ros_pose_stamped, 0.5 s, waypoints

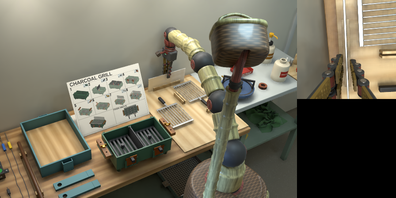R 773 -291 943, 0 1 -100, -99 16 0, 15. Base. Camera -554 1023 2216, 59 -52 -62, -63 -77 5
pose: {position: {x: 0.7726, y: -0.2912, z: 0.9432}, orientation: {x: -0.650, y: 0.760, z: 0.001, w: 0.003}}
gripper: {position: 0.0150}
base: {forward: 0.0000, left: 0.0000, turn_left: 0.000}

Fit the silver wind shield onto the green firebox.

pose: {position: {x: 0.7722, y: -0.2906, z: 0.9398}, orientation: {x: -0.650, y: 0.760, z: 0.000, w: 0.003}}
gripper: {position: 0.0000}
base: {forward: -0.0002, left: -0.0004, turn_left: 0.000}
